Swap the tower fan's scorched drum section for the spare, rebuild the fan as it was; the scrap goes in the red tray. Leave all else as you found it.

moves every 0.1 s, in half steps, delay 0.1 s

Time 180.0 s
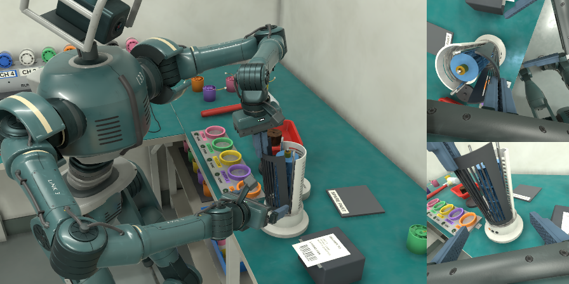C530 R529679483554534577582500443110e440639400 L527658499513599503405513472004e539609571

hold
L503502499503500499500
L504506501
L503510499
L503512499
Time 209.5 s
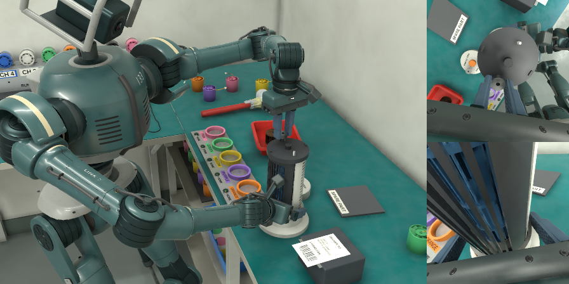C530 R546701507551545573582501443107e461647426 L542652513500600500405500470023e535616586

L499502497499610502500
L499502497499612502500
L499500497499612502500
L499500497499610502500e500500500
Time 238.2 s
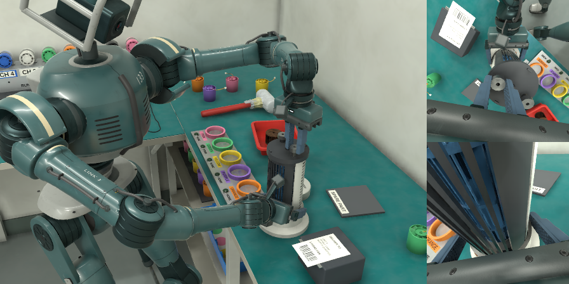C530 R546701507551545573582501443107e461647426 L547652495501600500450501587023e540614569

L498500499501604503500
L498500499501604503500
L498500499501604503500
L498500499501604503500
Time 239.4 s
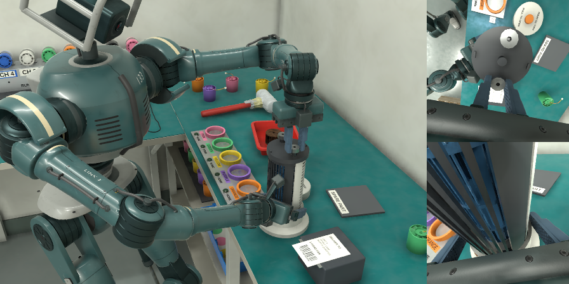C530 R546701507551545573582501443107e461647426 L547652495500600499597500525023e540616569

L500500500502454501509
L500500500502406501500e499490497
L500500500501388498500
L500500500499390497500
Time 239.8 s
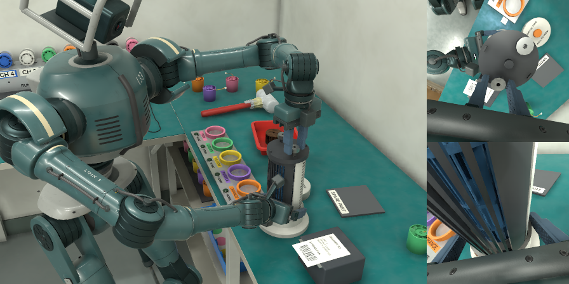C530 R546701507551545573582501443107e461647426 L546652495500600500569500572032e540615568

L500502500498390499500
L502502501500388500500
L502500501500390500500
L501500498501390498500e499490502
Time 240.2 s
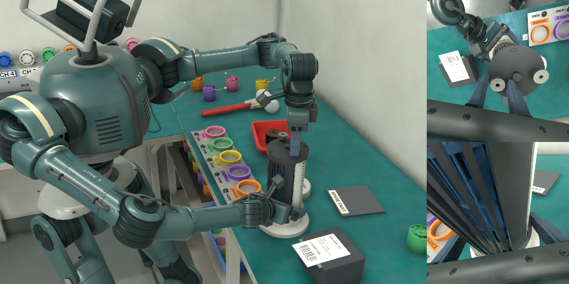C530 R546701507551545573582501443107e461647426 L547652495500600500494500600032e540615569

L500500500499388497500
L500500500498388499500
L500500500500390500500
L501500498500390500500
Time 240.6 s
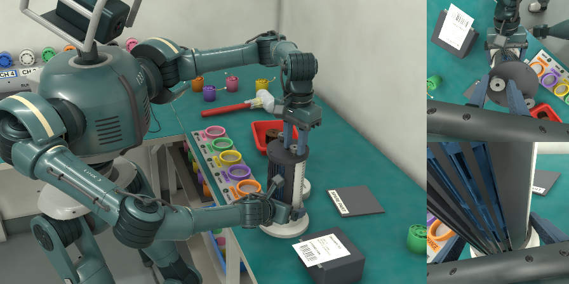C530 R546701507551545573582501443107e461647426 L547652495500600500422500563032e540613569

L501500498501388498500e499490502
L500500500501388498500
L500500500498388499500
L500500500498390499500
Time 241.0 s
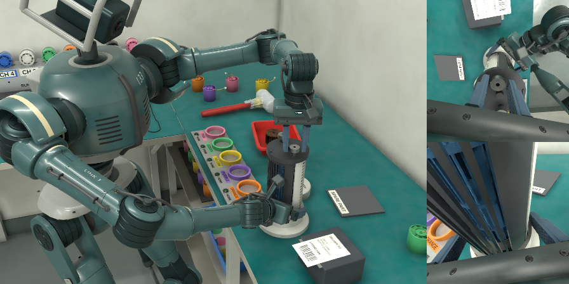C530 R546701507551545573582501443107e461647426 L547652495500600500401500484032e540612569

L500500500501390498500
L500500500501390498500
L500502500500390500500e498488503
L500502500500390500500
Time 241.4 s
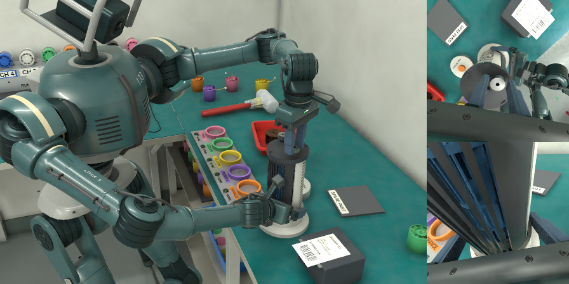C530 R546701507551545573582501443107e461647426 L546652495500600501444500417032e540611569

L501500498501390498500
L501500498499390497500
L500500500498390499500
L500500500500390500500
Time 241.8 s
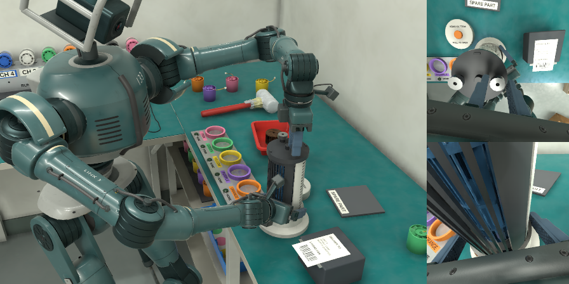C530 R546701507551545573582501443107e461647426 L546652495500600500523500403032e539610570

L500500500500388500500
L500500500501388498500e498490499
L500500500501390498500
L501500498500404500489
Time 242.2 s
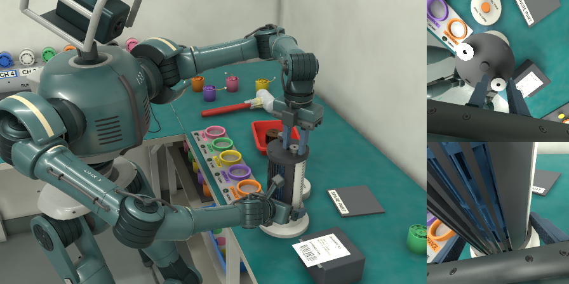C530 R546701507551545573582501443107e461647426 L546652495500600500588500452032e539608570

L501500498500482500500
L500500500500564500500
L500500500499604502500e500500500
L500500500501610503500
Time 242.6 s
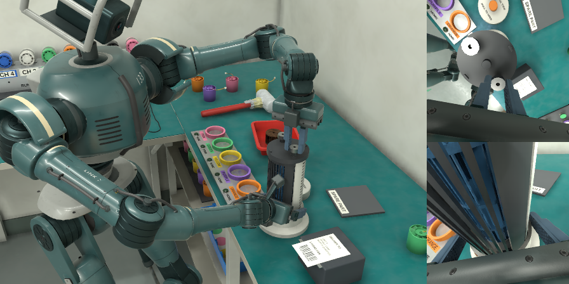C530 R546701507551545573582501443107e461647426 L546652495500600500573500432023e539609570

L500500500502610501500
L500500500500610500500
L500500500499612502500
L500500500501612503500
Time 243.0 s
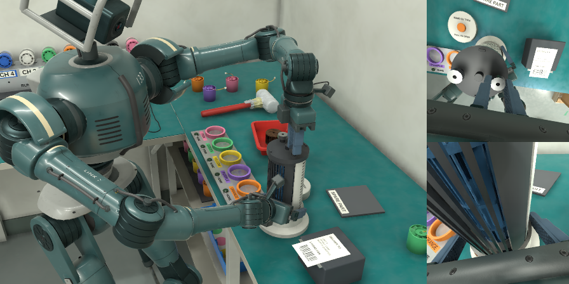C530 R546701507551545573582501443107e461647426 L546652495500600500499500400023e539610569

L500500500502610501500
L500500500500610500500
L501502498499612502500e500500500
L501502498501612503500
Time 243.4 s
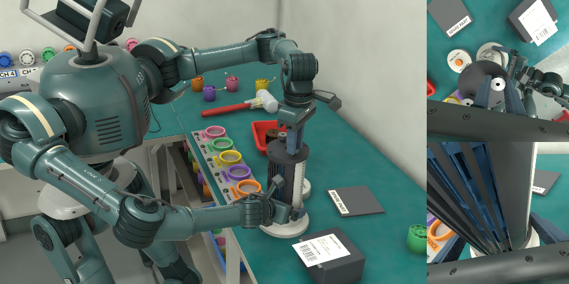C530 R546701507551545573582501443107e461647426 L546652495500600500425500433023e540611569

L501502498500610500500
L501502498500610500500
L501500498499612502500
L501500498501612503500
